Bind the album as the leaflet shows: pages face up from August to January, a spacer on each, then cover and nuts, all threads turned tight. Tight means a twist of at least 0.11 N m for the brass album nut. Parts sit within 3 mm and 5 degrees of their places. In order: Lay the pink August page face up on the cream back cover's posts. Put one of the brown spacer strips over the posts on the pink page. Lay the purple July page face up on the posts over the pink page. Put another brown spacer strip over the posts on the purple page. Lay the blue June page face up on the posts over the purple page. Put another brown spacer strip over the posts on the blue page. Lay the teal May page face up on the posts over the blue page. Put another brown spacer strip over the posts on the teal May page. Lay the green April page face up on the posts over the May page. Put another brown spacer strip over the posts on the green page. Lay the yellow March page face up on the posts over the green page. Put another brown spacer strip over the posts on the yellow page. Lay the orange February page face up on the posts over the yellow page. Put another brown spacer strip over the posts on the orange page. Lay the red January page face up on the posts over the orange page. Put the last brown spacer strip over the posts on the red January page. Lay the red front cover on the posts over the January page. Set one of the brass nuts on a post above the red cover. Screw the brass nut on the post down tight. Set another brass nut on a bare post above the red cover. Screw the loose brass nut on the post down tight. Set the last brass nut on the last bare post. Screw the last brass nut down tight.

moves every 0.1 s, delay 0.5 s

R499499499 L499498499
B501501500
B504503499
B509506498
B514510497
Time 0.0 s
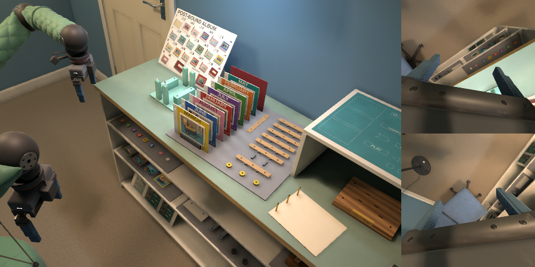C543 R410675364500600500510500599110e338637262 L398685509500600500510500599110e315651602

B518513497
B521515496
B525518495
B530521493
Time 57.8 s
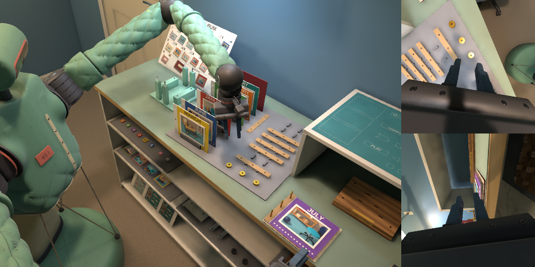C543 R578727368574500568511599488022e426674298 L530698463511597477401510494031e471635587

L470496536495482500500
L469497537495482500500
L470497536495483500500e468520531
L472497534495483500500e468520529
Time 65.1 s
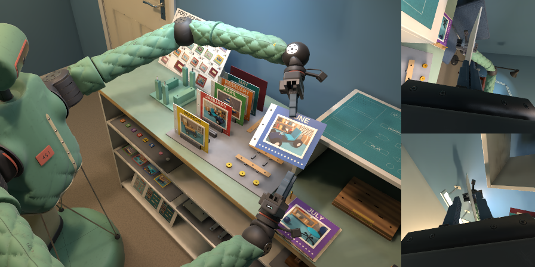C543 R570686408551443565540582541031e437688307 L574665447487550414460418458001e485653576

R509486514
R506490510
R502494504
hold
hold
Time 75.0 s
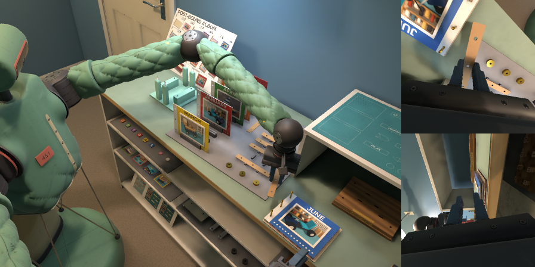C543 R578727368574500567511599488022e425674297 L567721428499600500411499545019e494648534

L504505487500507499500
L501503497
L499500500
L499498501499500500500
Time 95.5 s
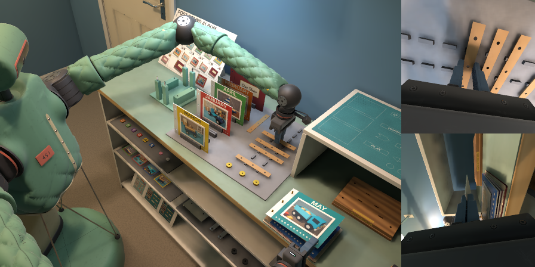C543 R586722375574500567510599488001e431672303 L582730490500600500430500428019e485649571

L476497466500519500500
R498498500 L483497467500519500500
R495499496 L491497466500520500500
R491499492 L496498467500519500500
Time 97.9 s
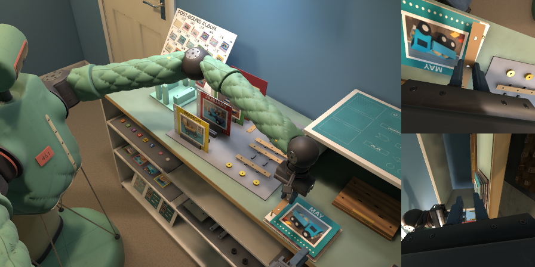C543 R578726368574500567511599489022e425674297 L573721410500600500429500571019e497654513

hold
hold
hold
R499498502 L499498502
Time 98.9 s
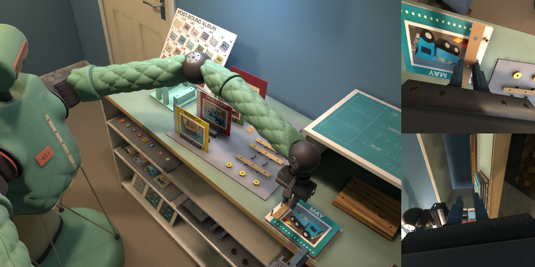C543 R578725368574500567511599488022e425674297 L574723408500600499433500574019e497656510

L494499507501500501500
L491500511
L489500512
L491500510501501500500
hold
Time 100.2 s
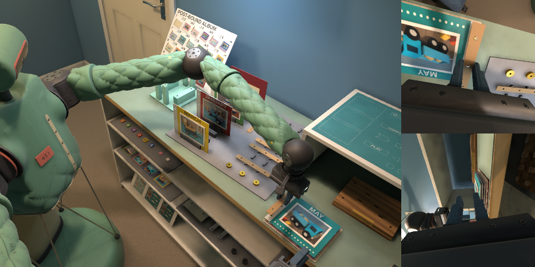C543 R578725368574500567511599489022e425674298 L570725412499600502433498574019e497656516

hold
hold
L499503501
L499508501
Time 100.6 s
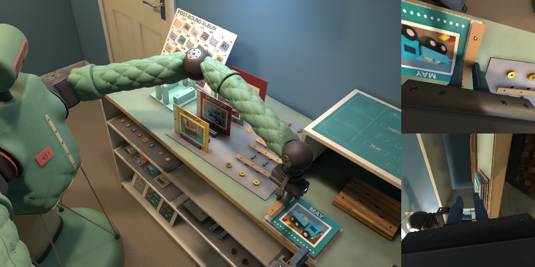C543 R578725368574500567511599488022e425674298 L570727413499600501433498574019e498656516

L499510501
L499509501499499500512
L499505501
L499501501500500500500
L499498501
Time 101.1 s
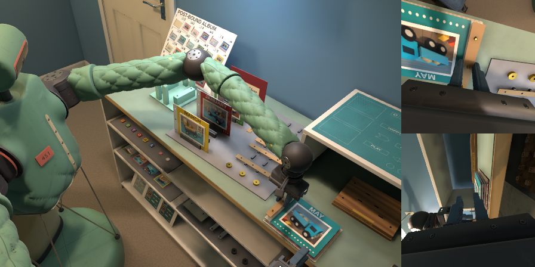C543 R578725368574500567511599488022e425674298 L570728413499600501433498574019e498657516

L499497501
L499491502
L499484502
L498472505499498500500
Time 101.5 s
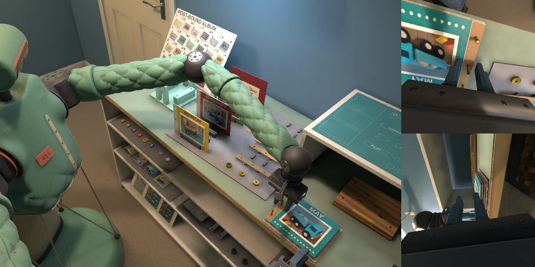C543 R578725368574500567511599488022e425674298 L570732413499600501433499574031e498659517

L495465511499496500500e497489503
L489466526497491500500e496486524
L484475540495486500500e495489543
L482482549494482500500
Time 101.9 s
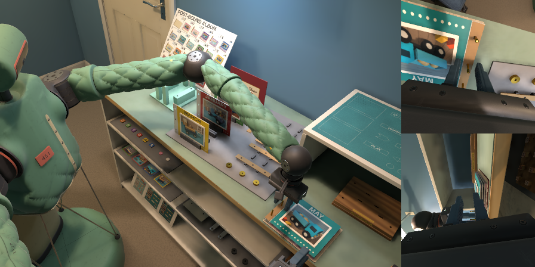C543 R578725368574500567511599489022e425674298 L570730413499600501433498574031e498659516

L481483550495482500500
L482483549495482500500
L482483548494482500500
L481483548494482500500e483497550
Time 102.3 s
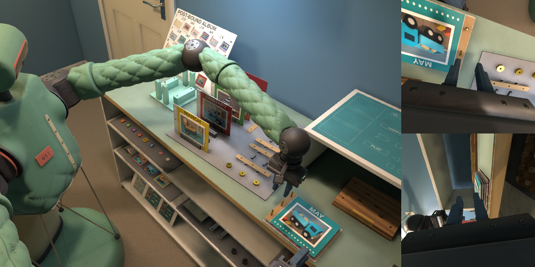C543 R578725368574500567511599489022e425674298 L567718420499600498426501567031e496651523

L481483550495482501500e480496549
L481482549495482501500e480498546
L482483550494482500500e478501547
L482483550494482500500
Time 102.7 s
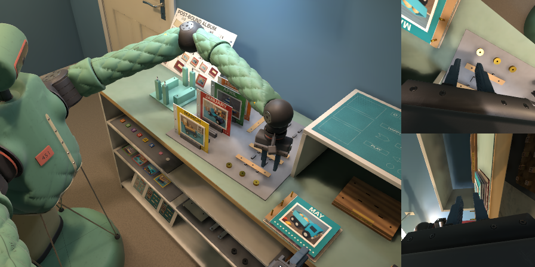C543 R578725368574500567511599488022e425674298 L560711440501600490411506546031e491646550

L482483549495482500500
L481482549495482501500
L481483549495482501500e471505541
L482483548495482500500e470506539
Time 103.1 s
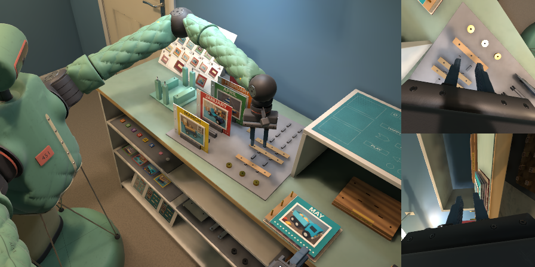C543 R578725368574500567511599488022e425674298 L553704460505598483402509520031e482643573

L482484549495482500500e469510539
L482488548495482500500e469513537
L482491549495482500500e467515536
L482494548495482500500e468518533
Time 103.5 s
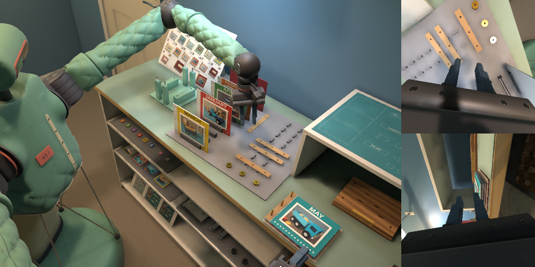C543 R578725368574500567511599488022e425674298 L546698481510597477401509494031e469644596

L482495549495482500500e466521533
L482496549495482500500e466523531
L482497548495483500500e466524528
L483497546495483500500e467524525
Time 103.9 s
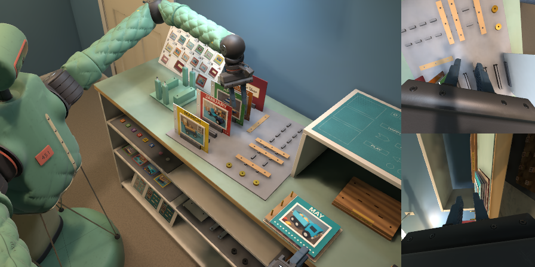C543 R578725368574500567511599488022e425674298 L539692502517595473406508467031e454647615

L484497541495485500500
L488497528497489500500
L493499518499493500500
L497498507500497500500
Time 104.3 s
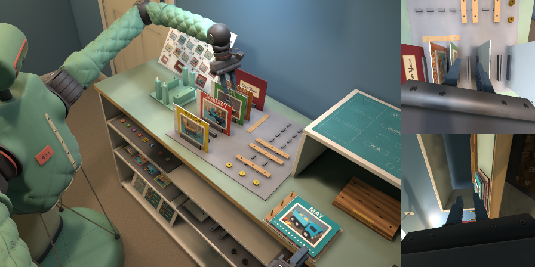C543 R578725369574500567511599488022e425674298 L533691523525592471418504443031e438656631

L498498502
hold
hold
hold
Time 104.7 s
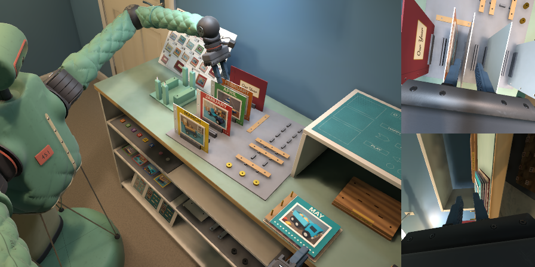C543 R578725368574500567511599488022e425674298 L528691538530591471430500428031e424667641

hold
L498498497
hold
hold
hold
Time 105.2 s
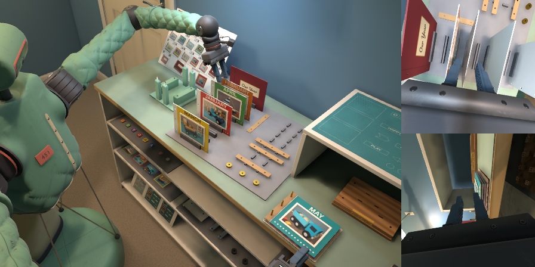C543 R578725369574500567511599488022e425674298 L527691539531591471431500427031e422668642

L501504498
L503510495
L506518493
L507522491
L506520492
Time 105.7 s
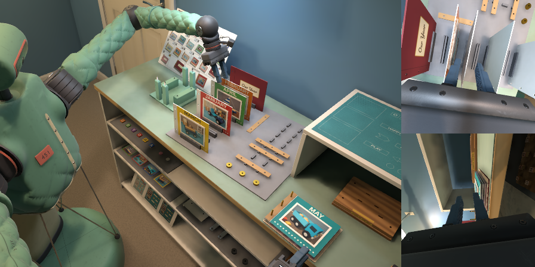C543 R578725369574500567511599488022e425674298 L527691539531591471431500427031e422668642

L504513494
L501505497
hold
hold
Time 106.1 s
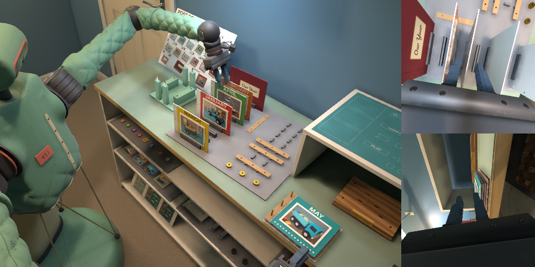C543 R578725368574500567511599488022e425674298 L529697537531591471431500427031e424668641

L499498499500499500469
L499499499
L499499499500500500500
hold
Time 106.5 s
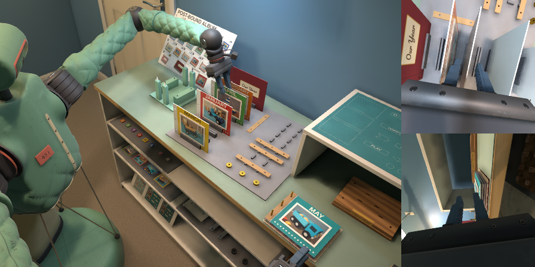C543 R578725369574500567511599488022e425674298 L531702535531591471431500427031e426669640

hold
hold
hold
hold
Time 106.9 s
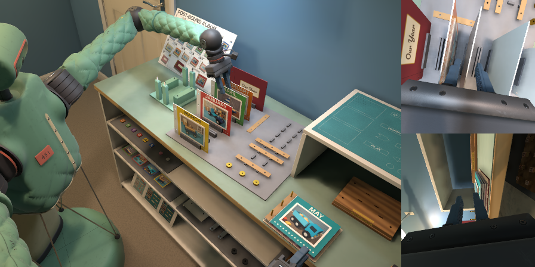C543 R578725368574500567511599488022e425674298 L531702535531591471432500427031e426669640

L498491499e505491496
L498482499
L498466499
L499455499
L499446499
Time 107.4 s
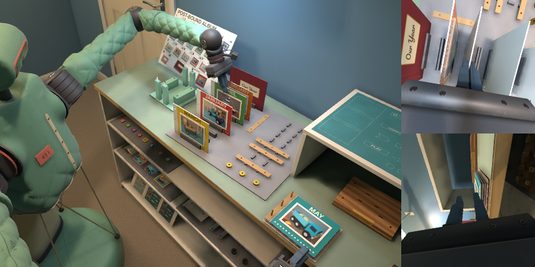C543 R578725369574500567511599488022e425674298 L531702535531591471432500427001e426669640

L499443499e510477490
L499442499e510473488
L501443496499500501500
L508456480495500504500
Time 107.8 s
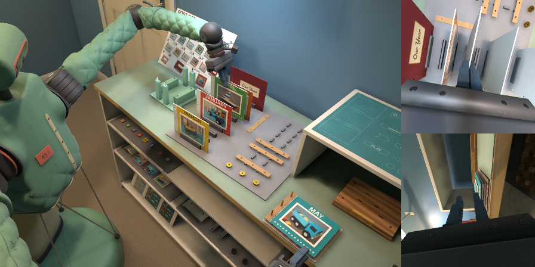C543 R578725368574500567511599488022e425674298 L531693535531591471432500427001e426666640

R499498500500500500509 L517474463491500507500
R498495503502499499500 L523490452489499508500
R497490508504499498500 L525499448488499509500e539483468
R495481518506498496500 L524502448487500509500e537486468
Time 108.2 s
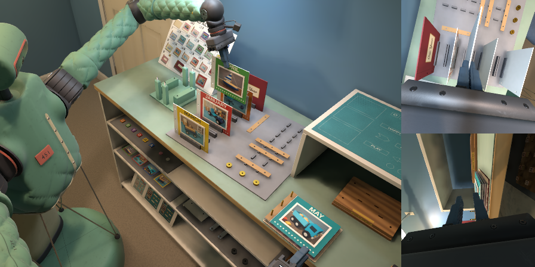C543 R578725369574500567511599488022e425674298 L531670535531591471432500427001e428658637

R493472527509496493500 L524501447486500509500
R491467533512495492500 L524501448486499509500
R490464536514495491500 L526502446486499510500
R490462538514495490500e515517512 L526503446487499510500
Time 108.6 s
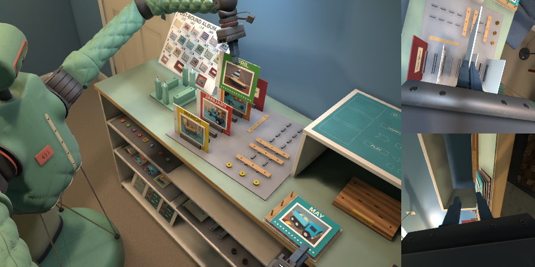C543 R578724370574498568512599490031e426674298 L539661520521589460433484428001e438648628

R490463537514495490500e516515514 L525503447487499509500
R490461536514494490500 L524502448486499509500
R489463537515494491500 L525502448486499510500e539513458
R490465534514495491500 L525502448487500510500e539511454
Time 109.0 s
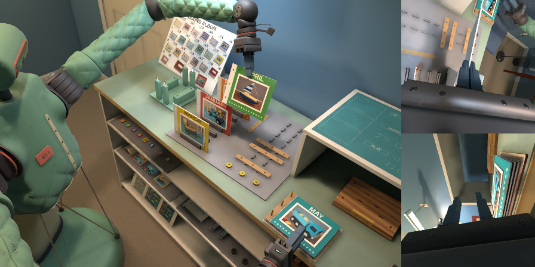C543 R576713381569482570521598504031e426678298 L549662498509582444437461433001e452644616

R490470529512496492500 L525501447487500509500
R493477520508497494500 L524501450487499508500
R495485512505498496500 L522501456488499508500
R497492505 L515500468491499506500
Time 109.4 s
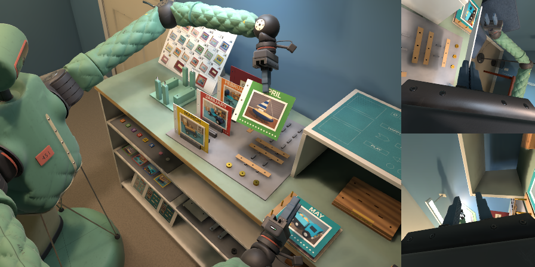C543 R573698397560459569533591525031e431683302 L560664475498571429446440441001e466646601

R497496502 L509499479494499504500
L503497491
hold
R499498500 L498498499
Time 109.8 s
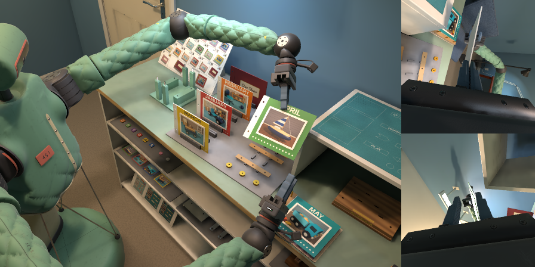C543 R570688408551444565540583539031e436688307 L570665454489556418455424453001e480651584

hold
hold
hold
hold
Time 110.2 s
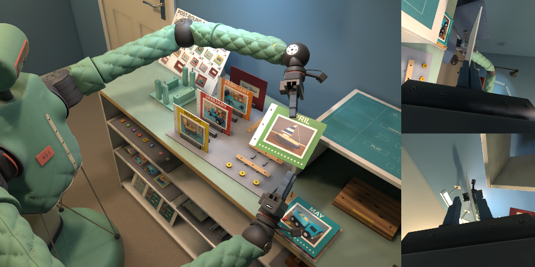C543 R570687409550443565540582541031e437688307 L574665447487550414460418459001e485655576

R498498498
hold
hold
R499499500
hold
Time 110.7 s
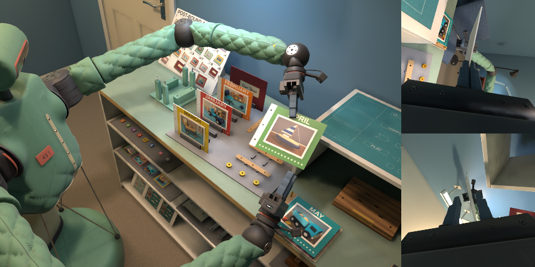C543 R570687409550443565540582541031e437688307 L574665446487550414460418459001e485655576

R500497502
R502494505
R506489509501500500500
R510485514
R510485515
R508488512
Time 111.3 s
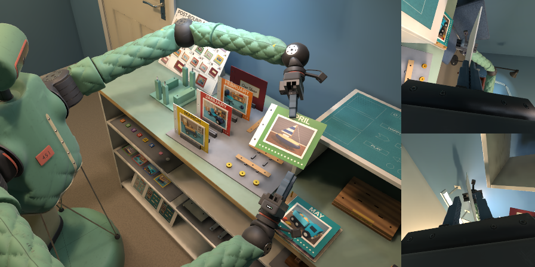C543 R570687408550443565540582541031e437689307 L574665447487550414460418459001e485655576

R504492507500500501500
hold
R499498500500500500500
hold
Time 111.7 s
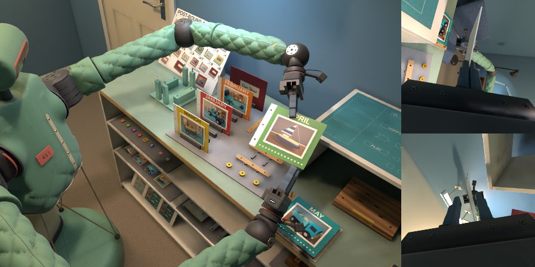C543 R573683412550442564540582541031e440688310 L574665447487550414460418459001e485655576

R499498500500500500469
hold
hold
hold
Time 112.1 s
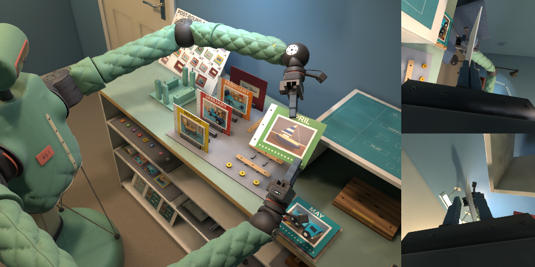C543 R576680416551443565540582541031e442686313 L574665447487550414460418459001e485655576

hold
hold
hold
hold
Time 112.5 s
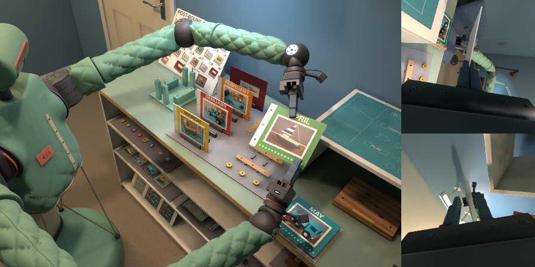C543 R576680416551443565540582541021e442686313 L574665447487550414460418459001e485655576

L499498500500500500530
hold
hold
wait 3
L498497502
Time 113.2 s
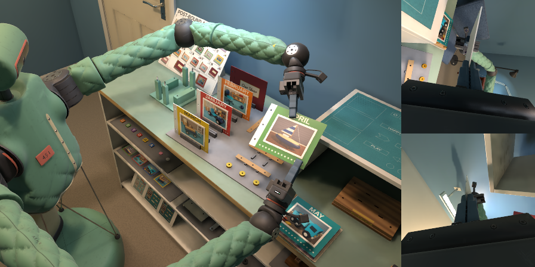C543 R576680416551443565540582541001e442686313 L574665447487550414460418459001e485655576

L499494508
R499500497499500500500 L500494517502501499500
R501504493498501501500 L501498527506501498500
R504510484496502503500 L500510528511502497500e500494497
